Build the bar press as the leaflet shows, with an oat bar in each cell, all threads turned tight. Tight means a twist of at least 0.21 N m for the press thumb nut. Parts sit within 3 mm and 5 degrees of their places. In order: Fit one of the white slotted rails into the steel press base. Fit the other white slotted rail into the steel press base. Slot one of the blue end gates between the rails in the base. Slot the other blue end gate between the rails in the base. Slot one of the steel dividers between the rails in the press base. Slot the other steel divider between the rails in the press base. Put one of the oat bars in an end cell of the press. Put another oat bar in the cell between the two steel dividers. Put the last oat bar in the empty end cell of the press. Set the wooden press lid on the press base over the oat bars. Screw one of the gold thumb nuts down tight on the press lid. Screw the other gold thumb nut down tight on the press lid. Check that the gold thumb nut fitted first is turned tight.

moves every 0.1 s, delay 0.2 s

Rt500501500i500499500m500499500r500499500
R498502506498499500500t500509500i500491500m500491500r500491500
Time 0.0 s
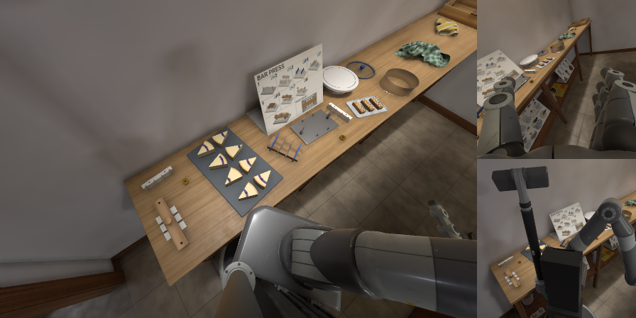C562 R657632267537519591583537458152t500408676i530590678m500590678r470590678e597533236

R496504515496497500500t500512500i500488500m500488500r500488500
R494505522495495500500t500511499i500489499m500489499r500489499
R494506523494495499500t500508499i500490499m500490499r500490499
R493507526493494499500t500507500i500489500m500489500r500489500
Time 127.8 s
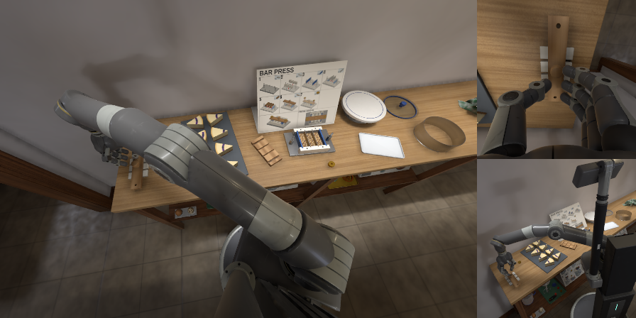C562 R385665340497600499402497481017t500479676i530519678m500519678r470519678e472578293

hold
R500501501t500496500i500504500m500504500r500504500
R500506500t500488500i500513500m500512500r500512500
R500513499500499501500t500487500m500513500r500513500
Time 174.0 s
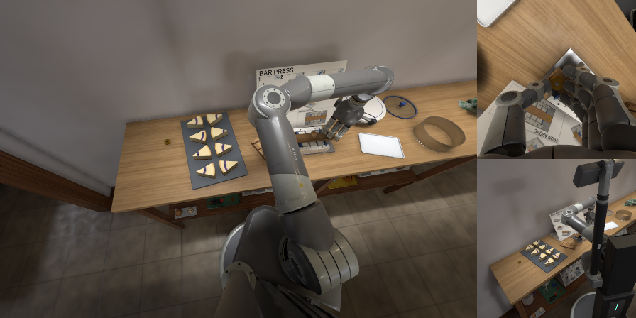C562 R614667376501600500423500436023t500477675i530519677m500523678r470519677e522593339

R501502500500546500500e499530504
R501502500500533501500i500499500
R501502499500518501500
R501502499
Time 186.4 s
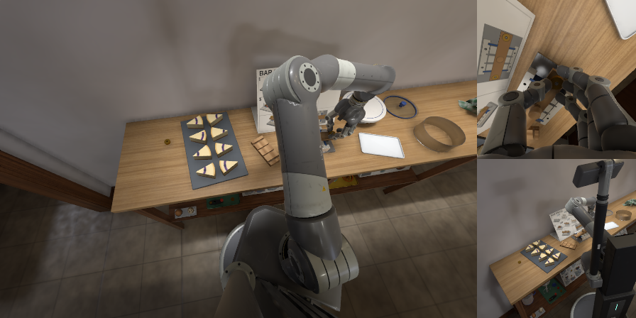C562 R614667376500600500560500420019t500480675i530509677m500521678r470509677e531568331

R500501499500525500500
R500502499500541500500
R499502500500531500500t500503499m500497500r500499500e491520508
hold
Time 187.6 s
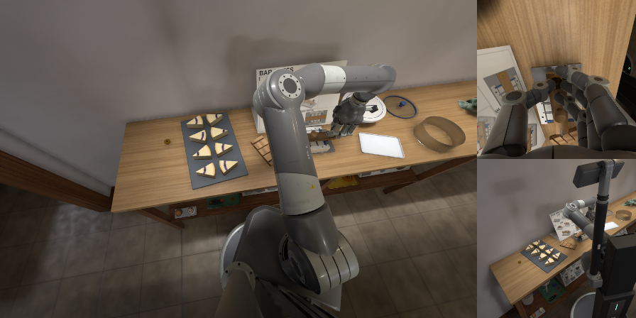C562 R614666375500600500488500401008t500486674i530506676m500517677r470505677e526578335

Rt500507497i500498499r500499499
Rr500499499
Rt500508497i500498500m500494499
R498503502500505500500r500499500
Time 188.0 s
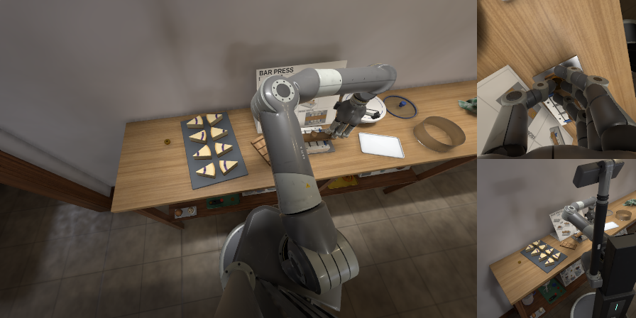C562 R615666375500600500460500409008t500486674i530503675m500518677r470503676e525584337

R498504502500524500500t500509496i500498500m500493498r500498500e494519505
R497504501501541500500t500510496m500492498e492529507
R497504502501532500500t500510495i500498499r500498499
Rt500511495
Rm500491497
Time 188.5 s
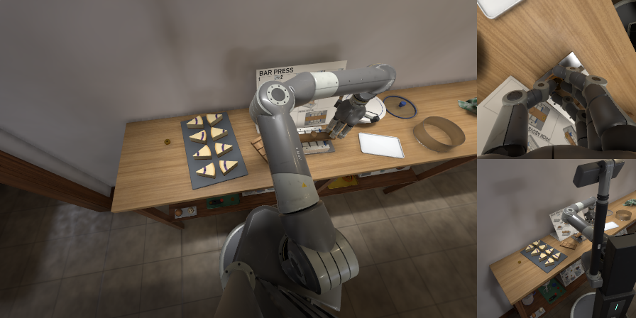C562 R615666375500600500433500426007t500487674i530501675m500518677r470501675e523590338

Rt500512494i500499499r500499499
R498504502500504500500t500513494i500499499m500490497
R498504502501515500500t500513493i500498499m500489497r500498499
R498504501501527500500t500514493
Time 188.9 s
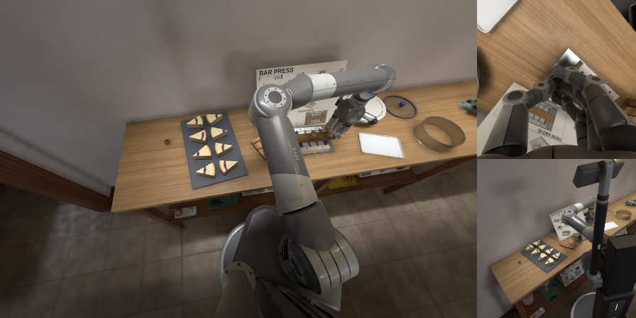C562 R615666375500600500426500433008t500488674i530500675m500518677r470500674e523592339

R498504502501534501500t500514493
R498504502500532501500t500515493
R499504502500521500500
hold
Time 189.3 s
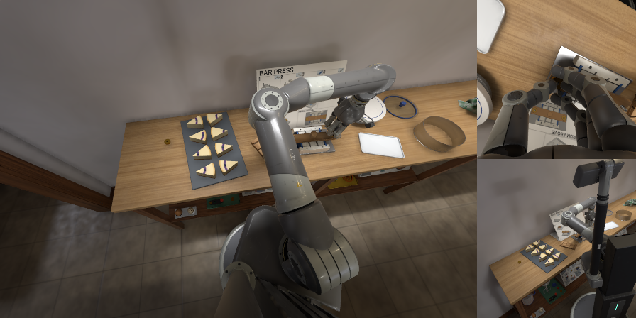C562 R615666375500600500408500460007t500488674i530499674m500518677r470499674e523597340

R498504502m500487496
hold
R498504502500502500500
R498504502500507500500
R498504502501512500500
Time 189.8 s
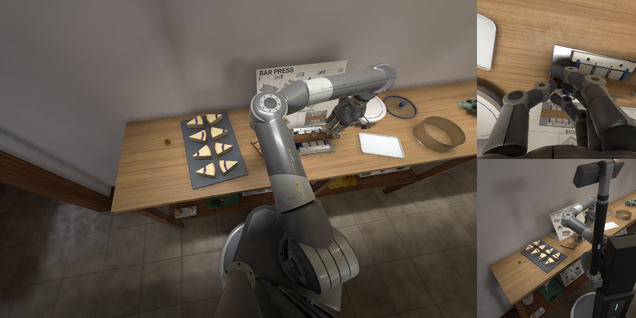C562 R615666375500600500403500476007t500489674i530498674m500519678r470498674e523599340

R498504501501510500500
hold
hold
R498504502500511500500
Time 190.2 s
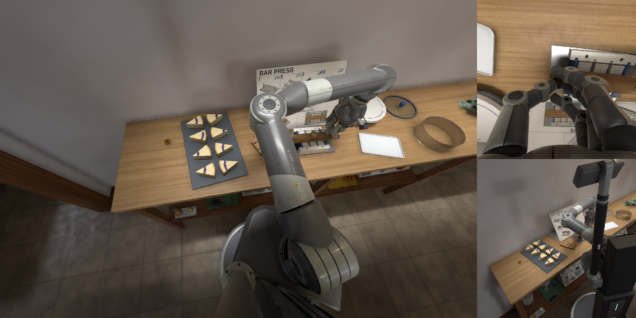C562 R615666375500600500401500486008t500489674i530498674m500519678r470498674e523601340

R498504502500519500500
R498504502500515500500
hold
hold
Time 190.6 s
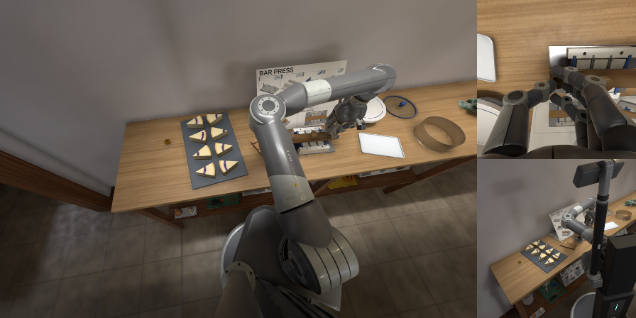C562 R615666375500600500400500499007t500489674i530498674m500519678r470498674e523603341

R498504502500502500500t500513493m500488496
Rt500506496i500507502m500493498r500507502
Rt500492500i500518503m500502499r500518503
Rt500482502i500525504m500509500r500525504
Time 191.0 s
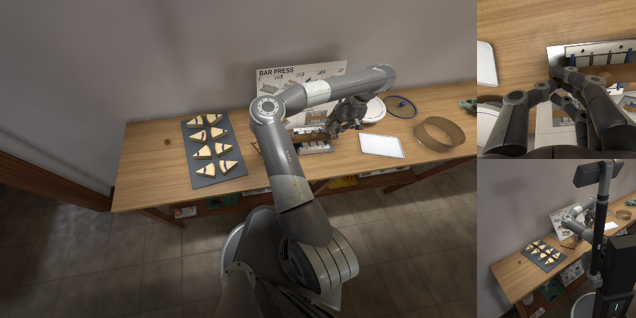C562 R615666375500600500400500504007t500489674i530498674m500519678r470498674e523604341

Rt500480503i500519503m500511501r500519503
R500500501t500483503i500516502m500512502r500515502
R500489500m500504501
R497477500500499499500t500497500i500505500
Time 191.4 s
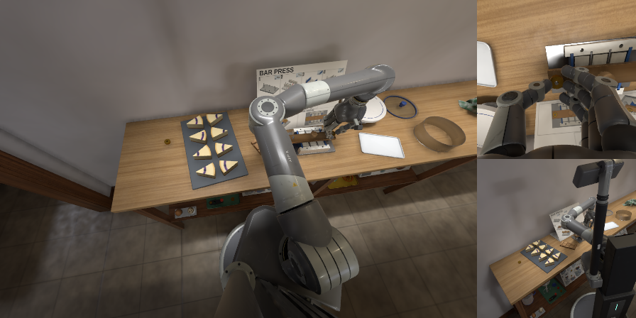C562 R614667375500600500400500505026t500476675i530520678m500525677r470520677e522604341

R483473500500490500500t500501500m500499500
R466476500500481500500r500501500
R455484499500476500500e462480481
R450492499500473500500e459485478
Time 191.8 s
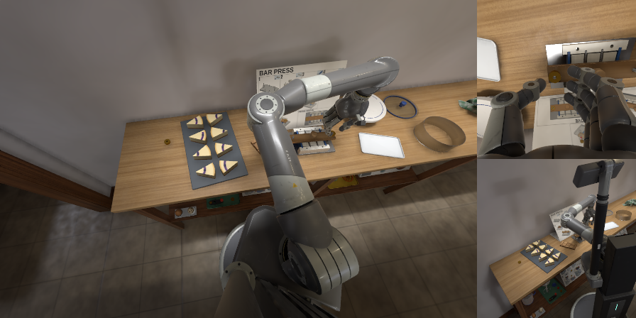C562 R611659375500600500400500499038t500468676i530528678m500529678r470528678e520598339

R449497500500471500500
R450500499499471500500
R449501499499472500500
R448502500499472500500
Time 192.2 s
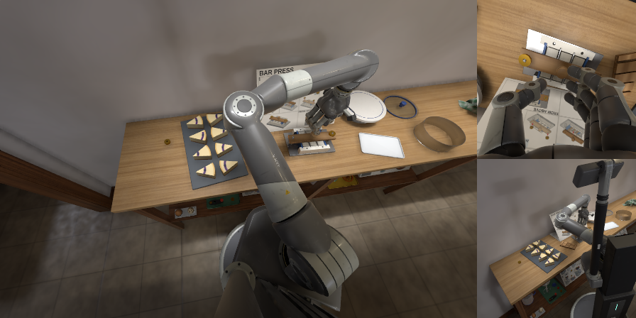C562 R590654375501600501409501459036t500469676i530528678m500529678r470528678e502590329

R449502500499471500500
R450502499500471500500
R449502499500472500500
R448502499499472500500
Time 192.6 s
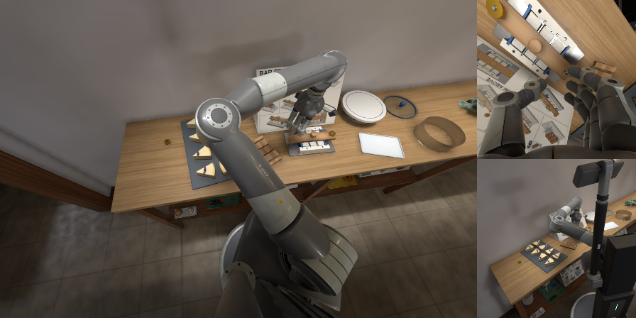C562 R568655375501600500435501424036t500469676i530528678m500529678r470528678e488585316

R449502500499471500500
R450502500500471501500
R449502499500472501500
R449502499500472500500
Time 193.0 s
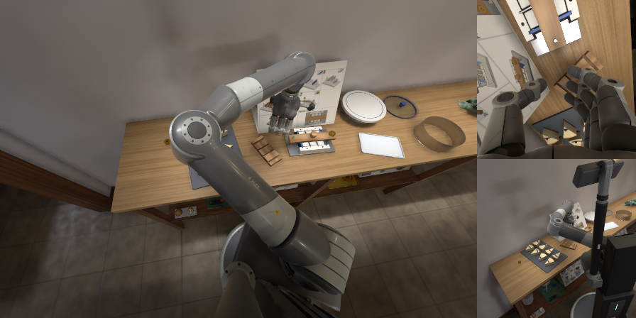C562 R545656375501600501474501403036t500469676i530528678m500529678r470528678e477580302

R449502500500472500500
R449502500500471500500
R450502499500471500500e492495479
R450502499500472500500
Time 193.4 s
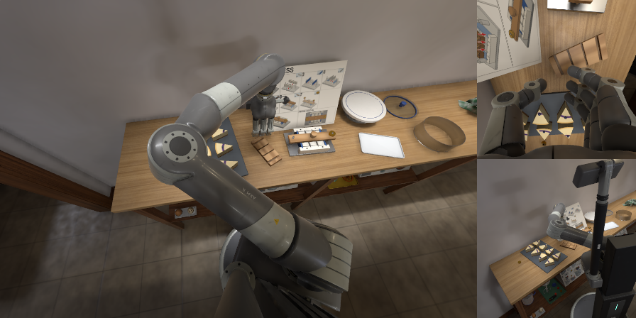C562 R522657375501600501517501402036t500469676i530528678m500529678r470528678e471575290

R449502499499472500500
R449502499499472500500
R449502500500471500500
R450502500500471500500
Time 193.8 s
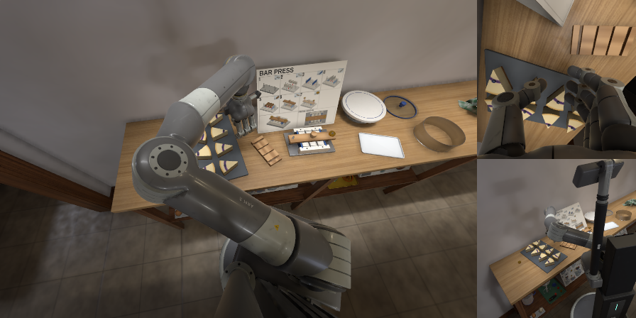C562 R500658374501600501558500418036t500469676i530528678m500529678r470528678e468573281

R449502499500472500500
R449502499500472500500e498500494
R449502499500471500500e498502497
R449502499500472501500e499502500
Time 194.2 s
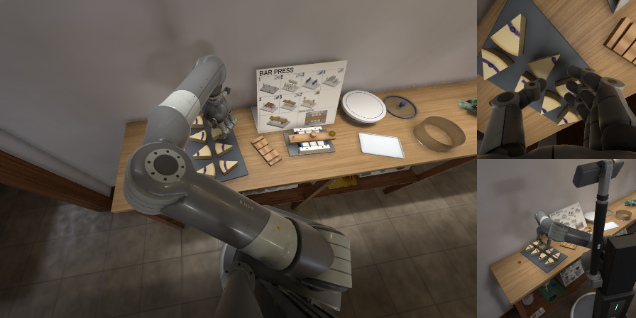C562 R477659374502600501587499451036t500469676i530528678m500529678r470528678e468571277

R450502500500472501500e499503502
R450502500500471500500e499505505
R450502499500471500500e499507508
R450503499500472500500e499510510
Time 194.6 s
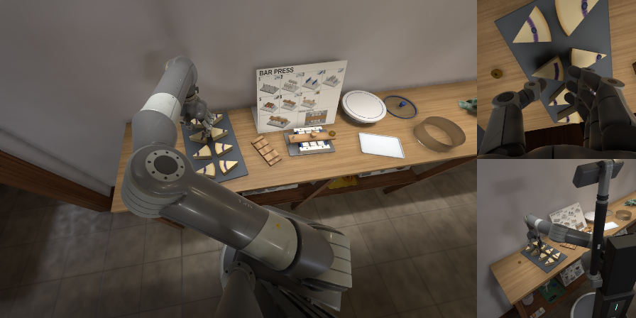C562 R455660374502600501600498493036t500469676i530528678m500529678r470528678e467573277

R450505499500472500500e498514513
R450508500500472501500e498517516
R452513500500473501500
R457518500500476500500
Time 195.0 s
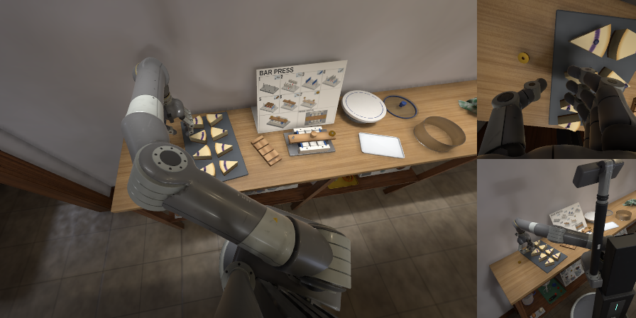C562 R432661374503600501593497537036t500469676i530528678m500529678r470528678e466578282

R469522500500483501500
R483523500500491501500
R495514500500496501500
R499504500
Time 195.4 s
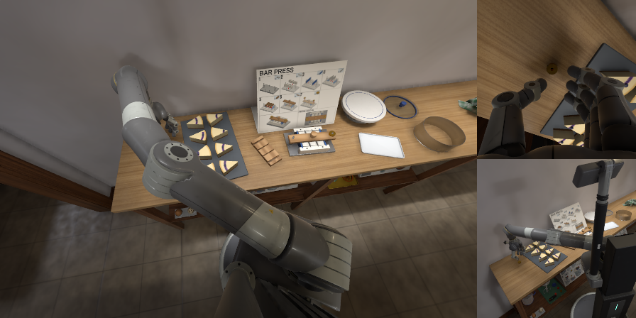C562 R414669373503600502574497567036t500469676i530528678m500529678r470528678e466588290

hold
hold
R500508500t500497500i500503500m500503500r500503500
R499516501500501501500
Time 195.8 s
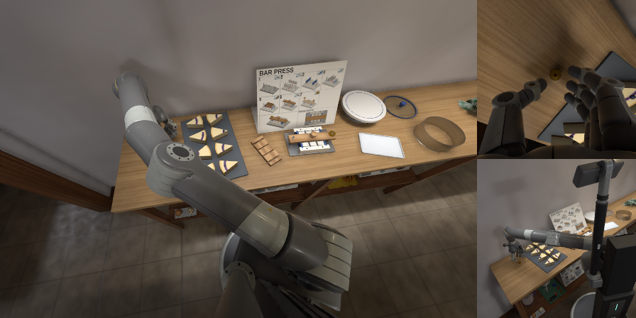C562 R412672373502600502572497570036t500469676i530528678m500529678r470528678e465591291

R500520501i500503500r500503500
R500518501m500501500
R500516500
R501513500
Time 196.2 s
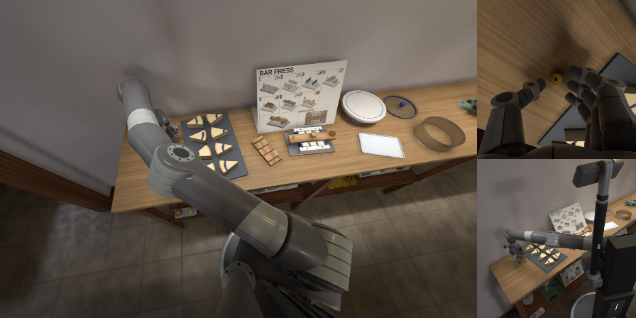C562 R412678374502600502572498569041t500467676i530531678m500531678r470531678e465593291

R501507500
hold
hold
Rt500508500i500492500m500491500r500491500
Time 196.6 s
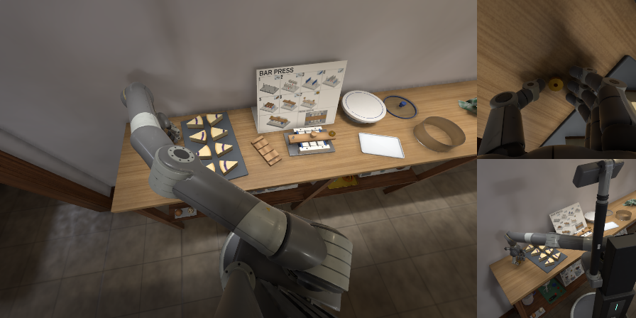C562 R412683374501600502572498569042t500467676i530532678m500532678r470531678e465595292

Rt500502500i500499500m500499500r500498500
Rt500505499i500498499m500498499r500497499
Rt500507498i500497499m500497499r500497499
hold
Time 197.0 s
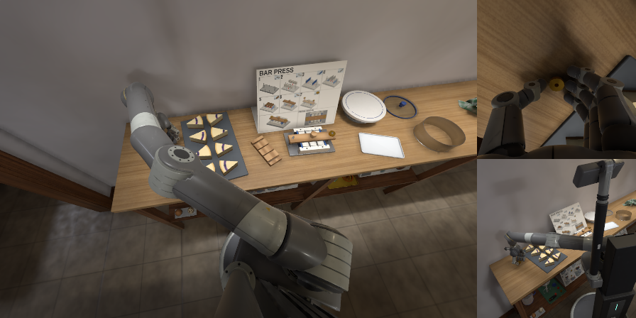C562 R412683374501600501572499569036t500469676i530529678m500528678r470528678e465595292

Rt500506499
hold
Ri500499500r500499500
Rt500503500i500499500m500498500r500499500
hold
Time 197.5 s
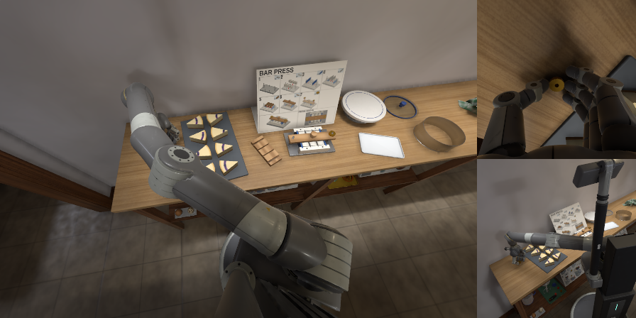C562 R412683374501600501572498569028t500474675i530525677m500525677r470524678e465595292

R501501501i500499500r500499500
Rt500504499i500499500m500497499r500499500
R501500501
R501498500i500499500r500499500
R501492500
R500484500m500496499
R502473500500499500500
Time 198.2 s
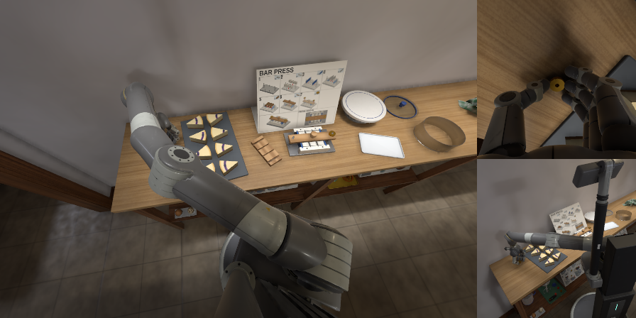C562 R412683374501600502572498569027t500475675i530523677m500525678r470522677e465595292

R505462500500498499500e504483496
R516459499500492500500e504473491
R534467499499482500500e508462486
R549477499499475500500
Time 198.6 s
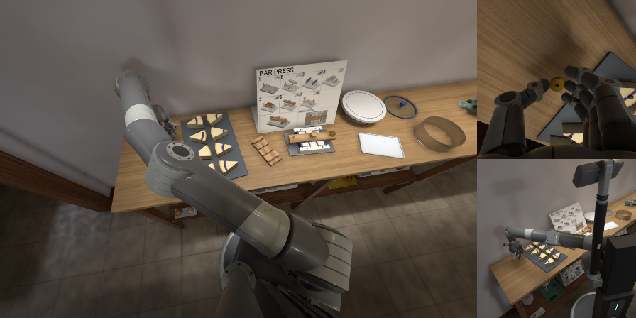C562 R414669374501600502570498571027t500475675i530523677m500525678r470522677e466589290

R556485499499472500500
R557490498499471499500
R558493498499470499500
R558495498499470499500e525466499
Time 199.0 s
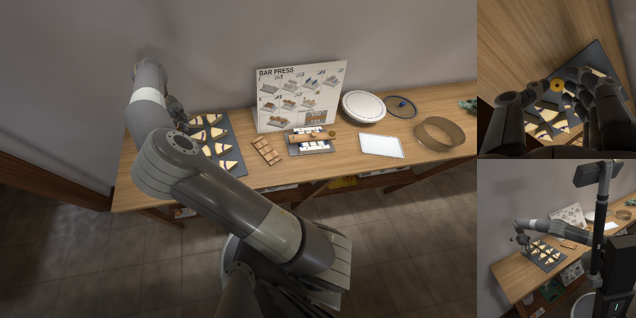C562 R435660373499600501539499592027t500475675i530523677m500525678r470522677e471570284

R559496499499470499500e526470501
R559496499499470500500e530471504
R558496499499470500500
R559495499500470500500
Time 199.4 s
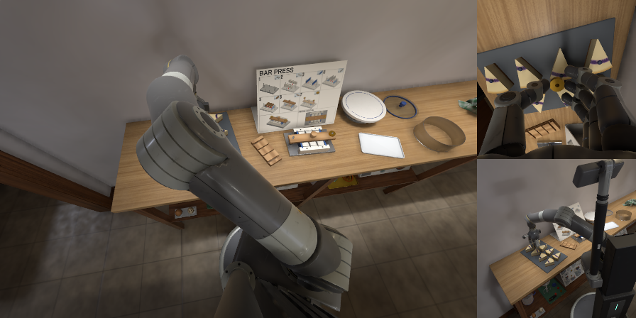C562 R460659373499600501493499600027t500475675i530523677m500525678r470522677e483554283

R558496499500471500500
R557496499500471500500
R558496499500470500500e532483505
R558495499500470500500
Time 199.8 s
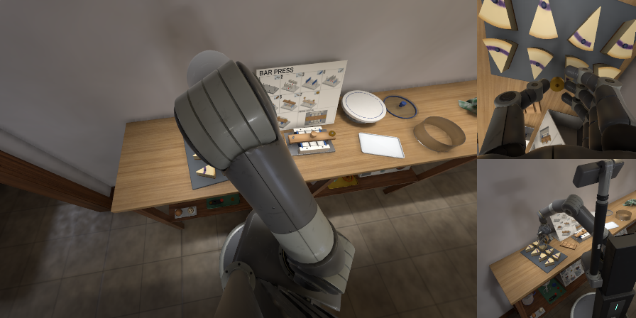C562 R486657372498600500450499587027t500475675i530523677m500525678r470522677e499542286

R557495499500470500500
R558496499500470500500
R558496499500471500500
R558496499500471500500e527493504
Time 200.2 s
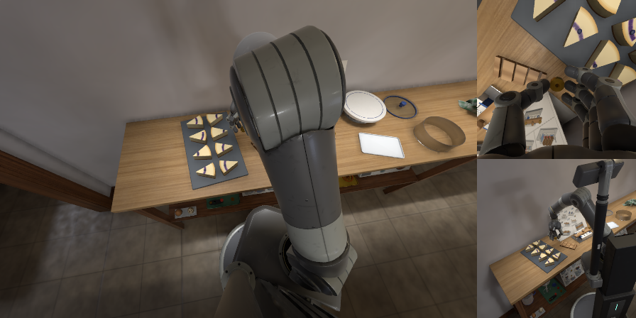C562 R511655372497600500417498555027t500475675i530523677m500525678r470522677e514535288

R558496498500470500500e525495504
R557497498500470501500e526496505
R556498499500471501500
R554500499501473501500t500503500
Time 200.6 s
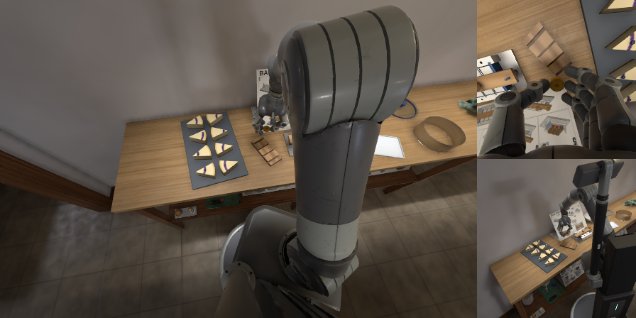C562 R537654371496600498401497513027t500475675i530523677m500525678r470522677e527531289

R550502499501474500500
R543506499501478500500i500499500r500499500
R532512500501483500500m500495499
R520512500500490500500t500504499
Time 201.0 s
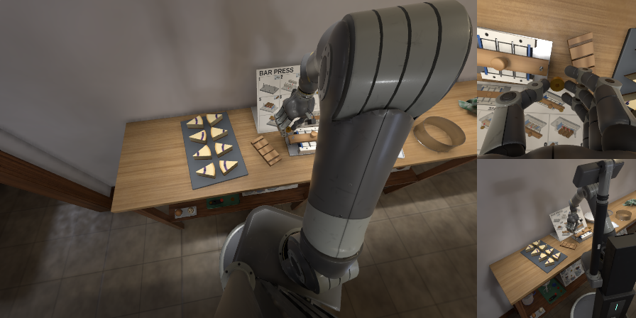C562 R559654370496600498404495472027t500476675i530523677m500525678r470522677e538530292

R508506500500496500500i500499500r500499500
hold
hold
Rm500494499
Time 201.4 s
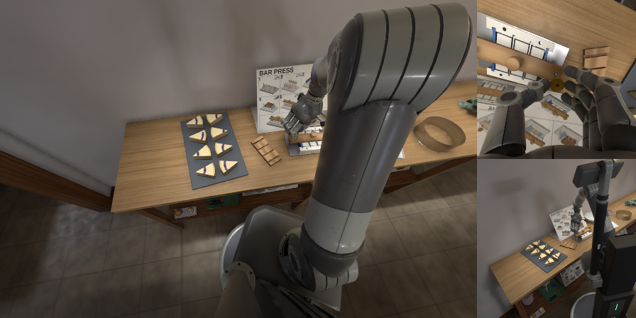C562 R567658370495600498409495460026t500476675i530522677m500525678r470521677e543532296

hold
R501502500499500501500
R502507500498500503500
R502512500497500505500e503509515
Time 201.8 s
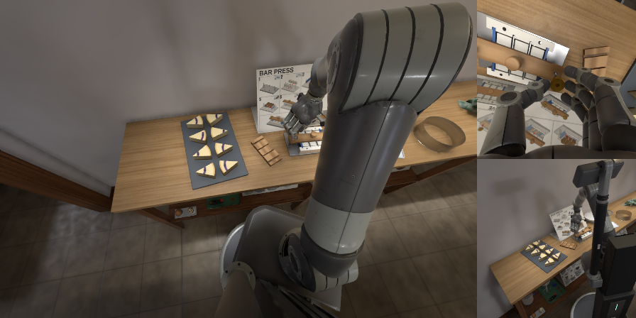C562 R567658370495600498409495460026t500476675i530521677m500525678r470521677e543532296

R502513500496500506500
R502510500497500504500
R502507500499500502500
R500505499
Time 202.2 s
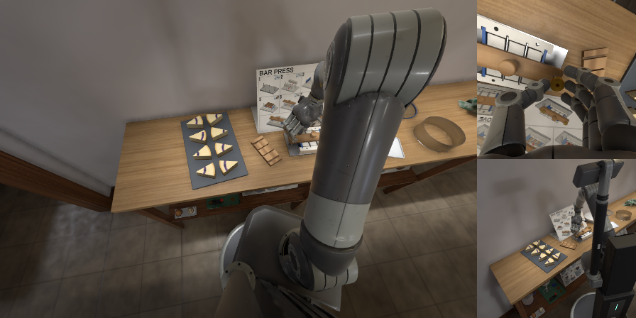C562 R568663370488599493409486460026t500476675i530521677m500525678r470521677e544535301

R500505499
R500504500
R500503500
hold
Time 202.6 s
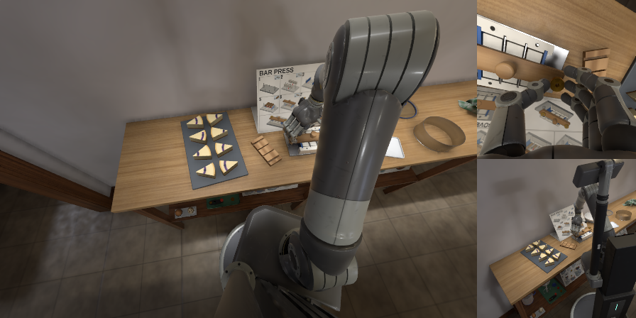C562 R568665370487599492409485460026t500476675i530521677m500525678r470521677e545537304

hold
R499500500501501498500t500505498i500499500m500493498r500499499
R498501500503503495500t500509497i500497499m500491497r500497499
R498502499503507494500t500510497i500496499r500496499
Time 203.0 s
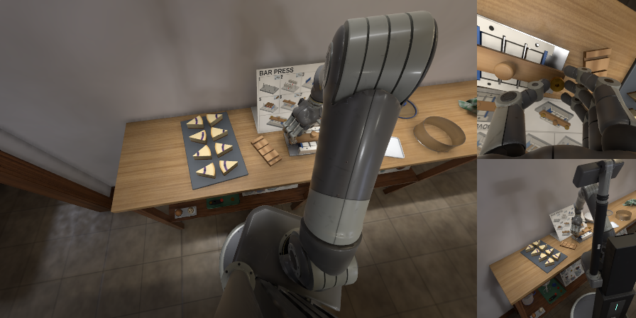C562 R568666370488599493409486460026t500476675i530521677m500525678r470521677e545537304

R498502499502513494500
R498503500502523494500m500490497
R498503500502533494500m500489497e478500497
R498501499501545496500i500499500
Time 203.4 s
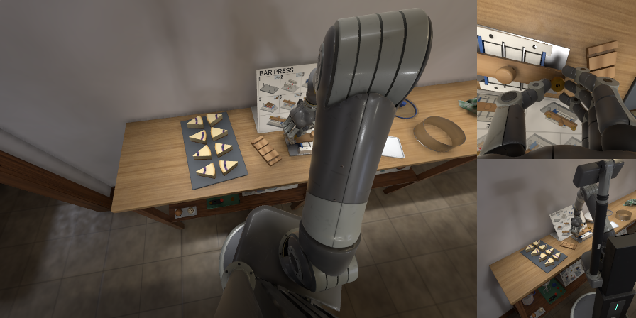C562 R567667370496600497403495475025t500478675i530518676m500526678r470517676e541536302

R498500500500554498500
R499501500500557499500e476509504
R499500501500558500500
R499500501500558500500e474512506
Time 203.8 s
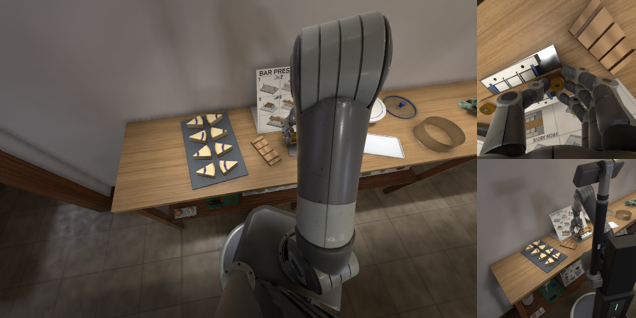C562 R567668370500600500410500544025t500477675i530517676m500525678r470517676e532537301

R500500501500558500500
R499500501500558500500
R500500501500558500500e471518508
R500500502500558500500
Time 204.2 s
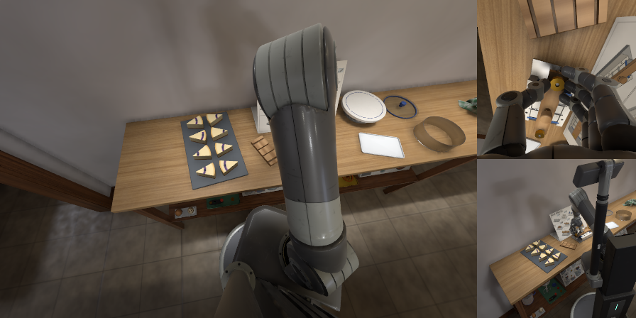C562 R567667370500600500477500597025t500477675i530517676m500525678r470517676e522541304

R500500502500558500500
R500500502500558500500t500511496r500499500e470526509
R501500501500558500500
R501500502500558499500
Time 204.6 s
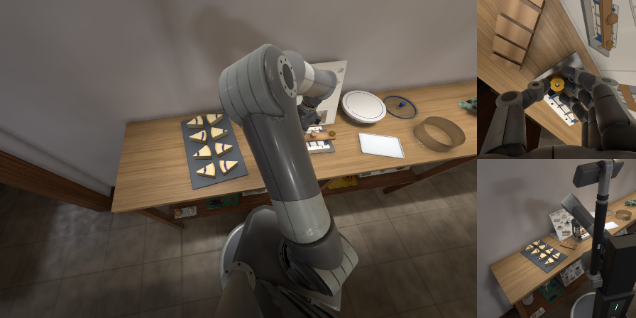C562 R567667370499600500561501579025t500477675i530517676m500524678r470517676e510549307

R501500501500558500500e473534509
R502500501500558500500t500510497
R502500501500558500500
R502500500500559500500e480538509
